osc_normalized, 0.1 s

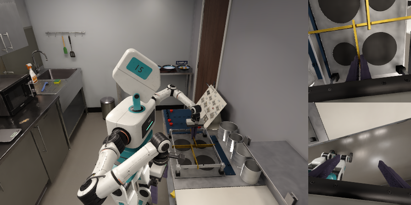R 329 -330 311, 0 0 -100, 0 -100 0, 128. L 375 367 81, 0 1 -100, -92 -40 -1, 6. Base. Camera 506 -867 1046, -31 82 -47, 94 35 -1

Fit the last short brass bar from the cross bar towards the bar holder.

[0.000, 0.000, 0.000, 0.000, 0.000, 0.000, -1.00, 0.004, 0.001, -0.007, -0.001, 0.010, 0.001, 0.55, 0.000, 0.000, 0.000]
